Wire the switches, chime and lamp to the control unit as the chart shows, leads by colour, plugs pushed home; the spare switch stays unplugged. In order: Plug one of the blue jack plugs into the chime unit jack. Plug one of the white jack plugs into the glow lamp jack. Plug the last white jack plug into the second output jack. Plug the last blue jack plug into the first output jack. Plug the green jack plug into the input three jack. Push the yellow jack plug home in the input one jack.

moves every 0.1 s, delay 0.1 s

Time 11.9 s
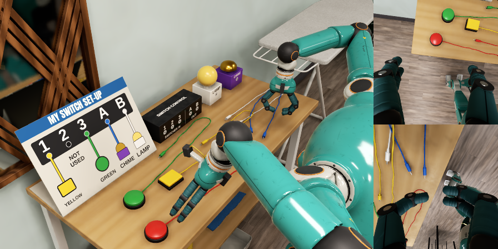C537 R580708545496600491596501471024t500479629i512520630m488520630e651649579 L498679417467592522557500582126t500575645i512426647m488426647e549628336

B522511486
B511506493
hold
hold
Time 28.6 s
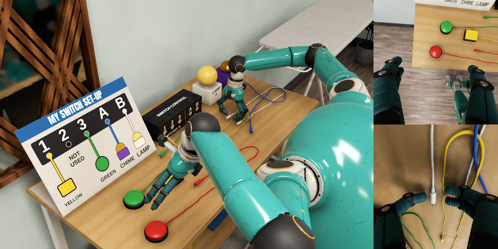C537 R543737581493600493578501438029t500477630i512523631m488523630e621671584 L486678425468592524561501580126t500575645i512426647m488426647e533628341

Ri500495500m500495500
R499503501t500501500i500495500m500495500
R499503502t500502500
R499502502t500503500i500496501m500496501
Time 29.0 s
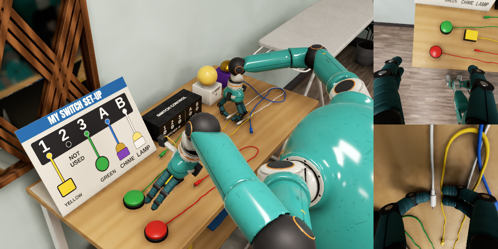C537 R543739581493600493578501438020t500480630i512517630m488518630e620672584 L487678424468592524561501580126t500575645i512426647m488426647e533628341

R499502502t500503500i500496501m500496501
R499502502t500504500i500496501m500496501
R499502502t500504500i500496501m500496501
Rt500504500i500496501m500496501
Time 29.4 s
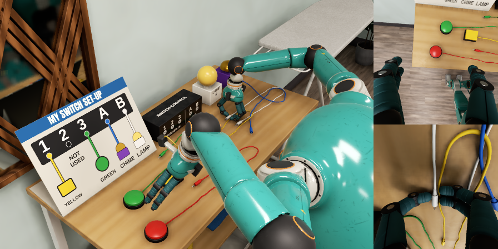C537 R542739582493600493578501438011t500485630i512513630m488513630e620672584 L486678424468592524561501580126t500575645i512426647m488426647e533628341

R499502501t500504500i500496501m500495501
Rt500498499i500495500m500495500
R499503501t500498499i500495500m500499500
Ri500495500
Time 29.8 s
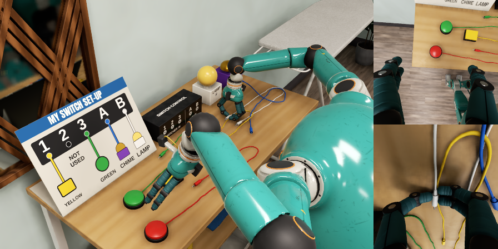C537 R542739582493600493578501438008t500485630i512510631m488510631e620672584 L487678424468592524561501580126t500575645i512426647m488426647e533628341

Ri500495500m500501500
Ri500495500
Ri500495500
R500502501i500495500
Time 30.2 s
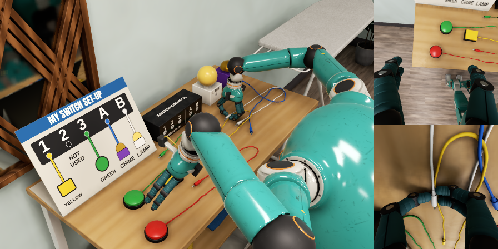C537 R542739582493600493578501437008t500483630i512507631m488511631e620672584 L486678424468592524561500580126t500575645i512426647m488426647e533628341

R500498501i500498500
R500493501t500507497i500496498m500495498
R499484500t500513493i500491494m500490495
R499478500t500517490i500487491m500487493
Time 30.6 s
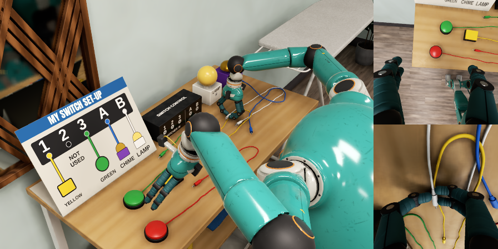C537 R542737582493600493578501437005t500485629i512506631m488510630e620672584 L486678425468592524561501580126t500575645i512426647m488426647e533628341

R500484500m500488493
hold
Rt500515490i500486491m500487492
R500500500
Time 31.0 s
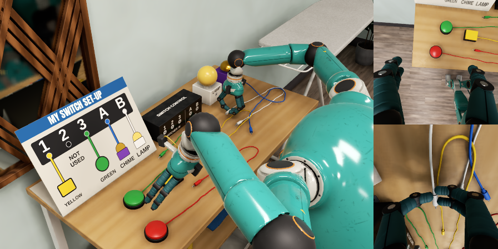C537 R542731582493600493578501437004t500487629i512506631m488509631e620669584 L486678425468592524561501580126t500575645i512426647m488426647e533628341

R500499500
R499498502500504500500
R499497505500510500500
R500494508500519499500
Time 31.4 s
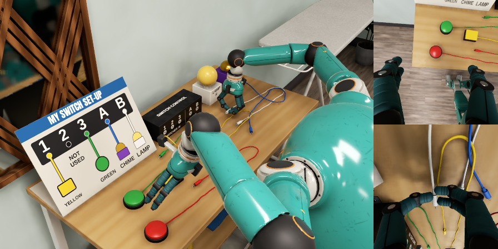C537 R542731582493600493575501434004t500487629i512506631m488509631e620669584 L486678424468592524561501580126t500575645i512426647m488426647e533628341

R502492511500526499500e503492500
R503491512500529500500
R503493513500530500500
R503496512500530499500
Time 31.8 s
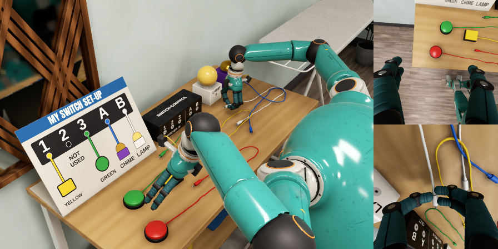C537 R542727587491600496545500411004t500487629i512506631m488509631e621667584 L486678424468592524561501580126t500575645i512426647m488426647e533628341

R503497510500530499500
R502497509500531500500
R502498509500531500500
R502499510500531500500
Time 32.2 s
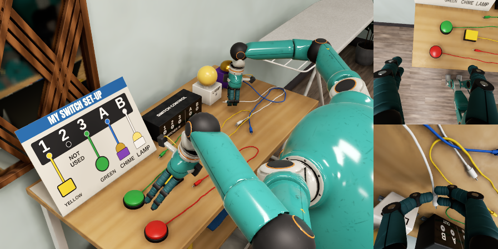C537 R543726592491600500501500400004t500487629i512506631m488509631e623666584 L486678425468592524561501580126t500575645i512426647m488426647e533628341

R502500510500530500500e500496500
R501500509500530500500
R500501509500529500500
R497504512500522500500
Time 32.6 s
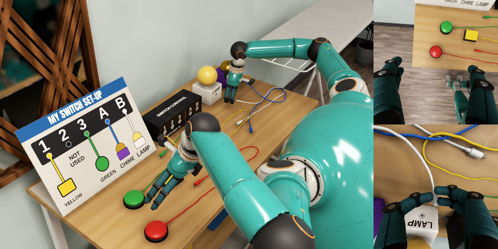C537 R544726596492600504457500410004t500487629i512506631m488509631e623665584 L486678425468592524561501580126t500575645i512426647m488426647e533628341

R494507515500515499500
R492508515500510500500
R491508512500506500500
R494505507
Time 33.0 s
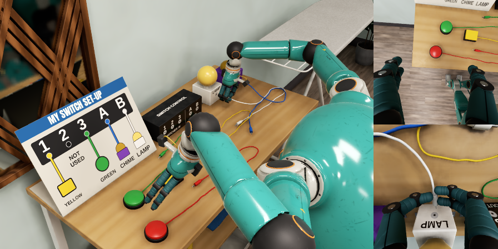C537 R541729602493600505439500421004t500487629i512506631m488509631e619667584 L486678425468592524561501580126t500575645i512426647m488426647e533628341

hold
hold
hold
hold
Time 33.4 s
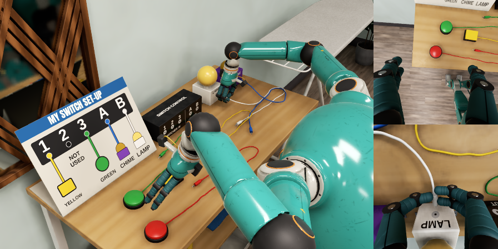C537 R540730603493600505438500422004t500487629i512506631m488509631e617668584 L486678425468592524561501580126t500575645i512426647m488426647e533628341

R500501500
R498501501500501500500
R496500503
R496500504
R497500504
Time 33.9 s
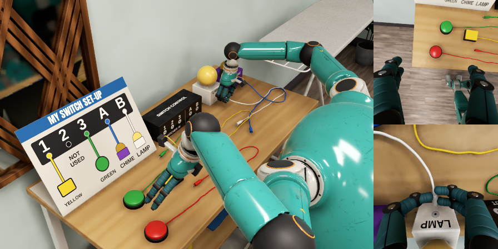C537 R539730604493600505437500422004t500487629i512506631m488509631e616669584 L486678425468592524561501580126t500575645i512426647m488426647e533628341

R497500503
R496500503
R496500503
R497500503500501500500
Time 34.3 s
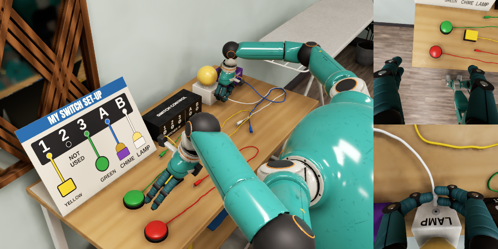C537 R538730605493600505437500422004t500487629i512506631m488509631e614669583 L486678425468592524561501580126t500575645i512426647m488426647e533628341

R497500503
R496500504
R496500503
R496500503
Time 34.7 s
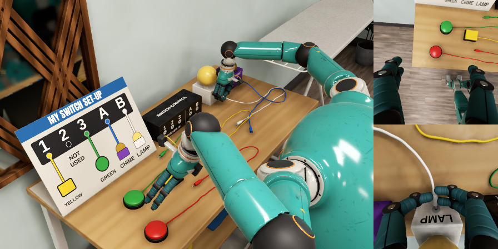C537 R536730607493600505437500423004t500487629i512506631m488509630e611670583 L486678425468592524561501580126t500575645i512426647m488426647e533628341

R495500504
R494500505
R494500505
R494500505
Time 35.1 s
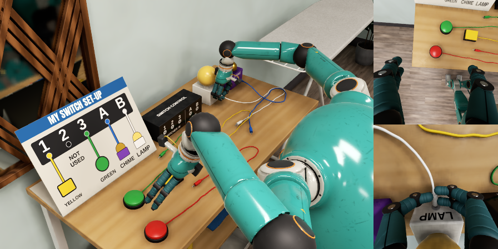C537 R535730608494600505437500423003t500487629i512506631m488509630e609670582 L487678424468592524561501580126t500575645i512426647m488426647e533628341

R493500505
R492500506
R492500507
R492499507
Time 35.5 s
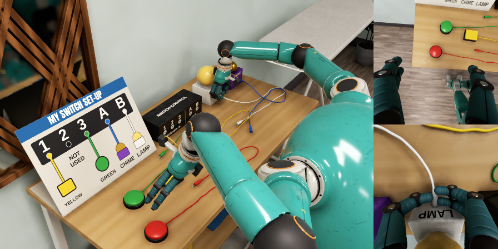C537 R534730608494600505436500423003t500487629i512506631m488509630e608670582 L487678424468592524561501580126t500575645i512426647m488426647e533628341

R490500508
R489500509
R488500510
R499501502500500501500
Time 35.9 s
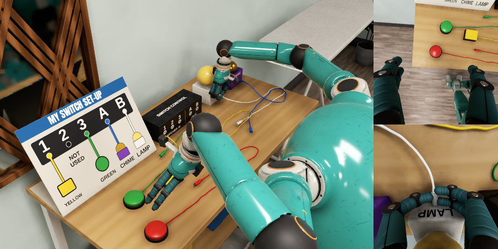C537 R533730609494600504436500423003t500487629i512506631m488509630e606671582 L487678424468592524561501580126t500575645i512426647m488426647e533628341

R499501502501500501500
R498501502
hold
hold
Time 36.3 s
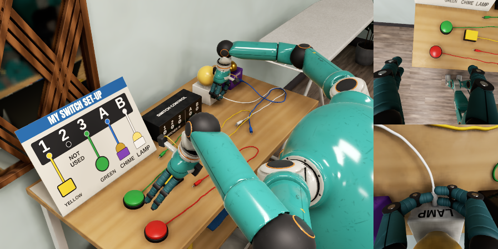C537 R533730609494600505436500423003t500487629i512505631m488509630e607670582 L486678424468592524561501580126t500575645i512426647m488426647e533628341

hold
R498500502500500501500t500515491i500488492m500488493
Rt500507496i500496496m500495497
R499500501t500497500i500508499m500506499
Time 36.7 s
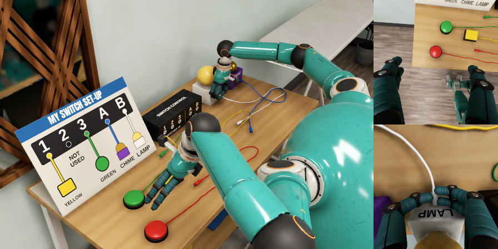C537 R533730609493600505436500423003t500487629i512506631m488509630e608670582 L487678424468592524561501580126t500575645i512426647m488426647e533628341

R500499500t500492501i500514500m500511500
R502493498t500491501i500514500m500511500
R505486495500499500500i500509501m500508501
R508481491500495500500t500498500i500503500m500503500
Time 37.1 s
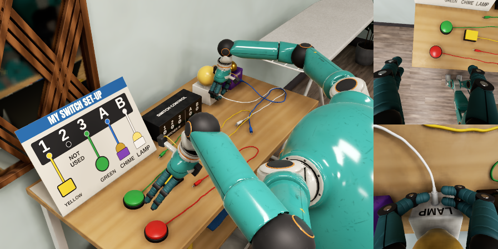C537 R534728608493600505437500423022t500480629i512519630m488519630e609670582 L486678425468592524561501580126t500575645i512426647m488426647e533628341

R510482485500489500500
R512487478500480500500m500499500
R512493473500473500500
R512497473500469500500
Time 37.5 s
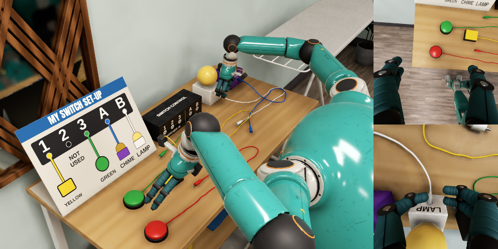C537 R539722601492600504455500411025t500479629i512520630m488520630e615666583 L486678425468592524561500580126t500575645i512426647m488426647e533628341

R511500474499469500500
R510502477499469501500e515496500
R509503478499469501500e512496500
R509504477500469500500e509498500
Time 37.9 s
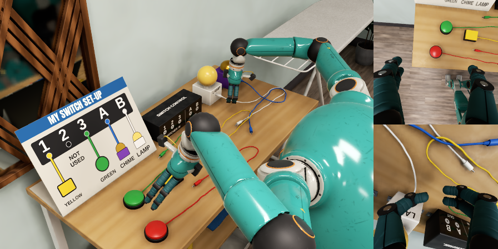C537 R543722590490599500500500400024t500479629i512520630m488520630e623665584 L486678425468592524561500580126t500575645i512426647m488426647e533628341

R510505477500469500500e508501500
R510503477499469500500e509500500
R510504477499469500500e508499499 Le500499500
R509504477500470501500
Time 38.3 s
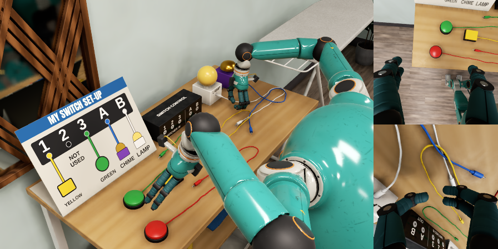C537 R548724580491600495545500411024t500479629i512520630m488520630e627664584 L486678425468592524561500580126t500575645i512426647m488426647e533629341

R508503479500472501500
R507504483499478500500
R504501489499486500500
R502501495500493500500
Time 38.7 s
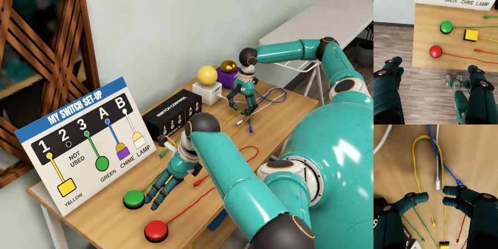C537 R551725571493599492576500435024t500479629i512520630m488520630e629665584 L486678425468592524561501580126t500575645i512426647m488426647e533628341

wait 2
R500500500
R500501500t500499500i500501500m500502500
R500506501
R500513503500501500500
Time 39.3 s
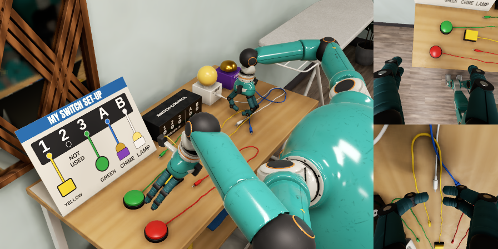C537 R551725571493599492577500436025t500479629i512520630m488520630e629665584 L486678425468592524561501580126t500575645i512426647m488426647e533628341

R502521503500502499500
R504525501
R503521500501501500500
R501515500t500505500i500496500m500496500
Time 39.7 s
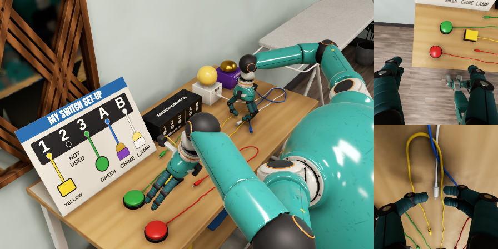C537 R552733572494600492576499435027t500478629i512521630m488522630e629668584 L486678425468592524561501580126t500575645i512426647m488426647e533628341

R500511500i500495500m500495500
R500509500t500505500i500495500
R500505500t500503500i500495500m500495500
Rt500502500i500495500m500495500
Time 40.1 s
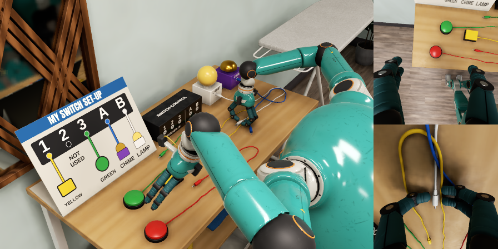C537 R552739572494600493575500434018t500482629i512517630m488518630e629670584 L486678425468592524561501580126t500575645i512426647m488426647e533628341

Rt500502500m500495500
R499501501t500503500i500496501m500495500
Rt500504500i500496501m500495500
Rt500499500i500496501m500495500
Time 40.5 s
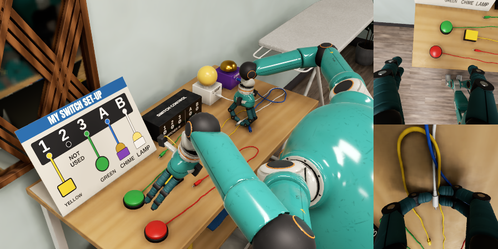C537 R552739572494600493575500434010t500485630i512512630m488512631e629670584 L486678424468592524561501580126t500575645i512426647m488426647e533628341

Ri500495500m500495500
Ri500495500m500494500
Ri500495500m500494500
Ri500495500m500494499
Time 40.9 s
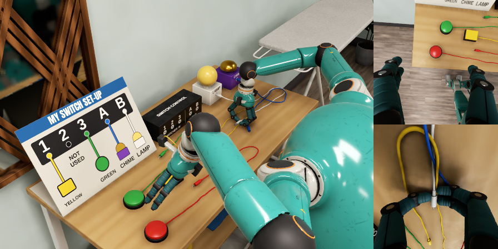C537 R552739572494600493575500434008t500483630i512509631m488509631e629670584 L486678424468592524561501580126t500575645i512426647m488426647e533628341

Ri500494499m500499499
Ri500494499
Ri500494499
R499501501t500506498i500497498m500496498
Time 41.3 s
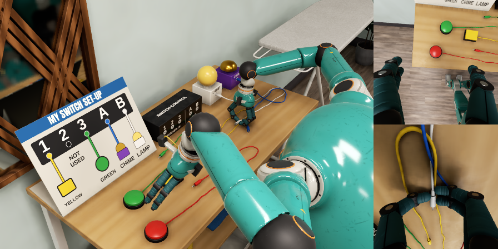C537 R552739572494600493576500434007t500482630i512506631m488507631e629670584 L486678424468592524561501580126t500575645i512426647m488426647e533628341

R500497501t500512494i500493495m500491495
R500492501t500517490i500488492m500487492
R500483500t500517489i500486490m500486491
R500478500t500516490i500487491
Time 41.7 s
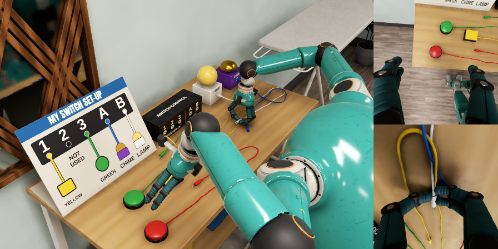C537 R552737572494600493575500434004t500485629i512505631m488506631e629670584 L486678425468592524561501580126t500575645i512426647m488426647e533628341

R500484500i500487491
Rt500516490
hold
hold
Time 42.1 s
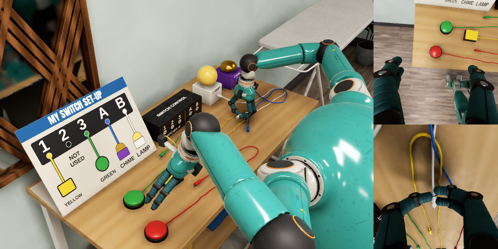C537 R552731572494600493576500434003t500486629i512505631m488506631e630667584 L486678425468592524561501580126t500575645i512426647m488426647e533628341

hold
hold
hold
hold
hold
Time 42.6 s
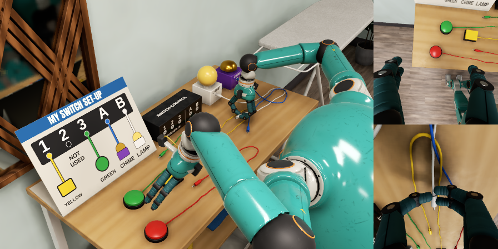C537 R552731572494600493576500434003t500486629i512505631m488506631e630667584 L486678425468592524561501580126t500575645i512426647m488426647e533628341

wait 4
R496496501500505500500e495496500
R491492501500512500500
R485487500500520500500
R482485498500526499500
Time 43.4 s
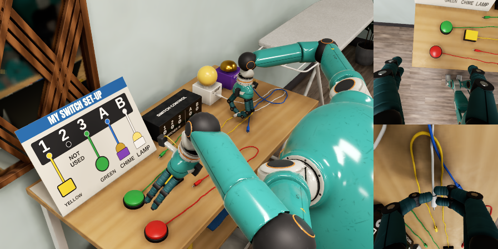C537 R550729572493600494567500426003t500486629i512505631m488507631e628666584 L486678424468592524561501580126t500575645i512426647m488426647e533627341

R480486498501530499500
R480490498501531499500
R481495498500532499500
R483499498500532499500
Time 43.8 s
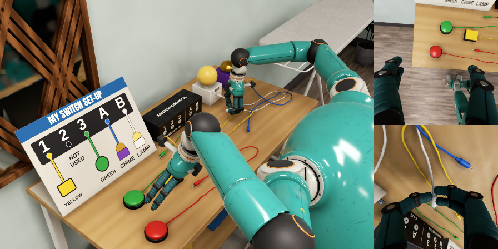C537 R540723571492600498523500403003t500486629i512505631m488507631e618667584 L486678425468592524561501580126t500575645i512426647m488426647e533628341

R484501498500532499500e482501499
R483502498500531499500e480501498
R483503499500531499500e479503497
R483504500500531500500
